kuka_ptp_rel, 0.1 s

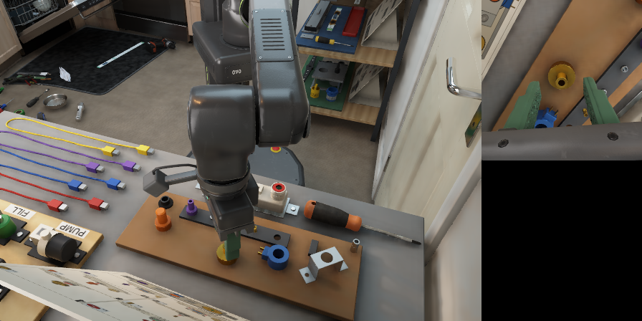R joints 17 71 34 0 74 -107, 734 -280 64, 0 0 -100, -100 0 0, 46. Torso joints 470. Camera 1055 -367 527, -70 24 -67, 33 94 0

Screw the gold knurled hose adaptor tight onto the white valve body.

PTP_REL {A1 0.00, A2 0.60, A3 0.14, A4 0.00, A5 -0.74, A6 0.00}
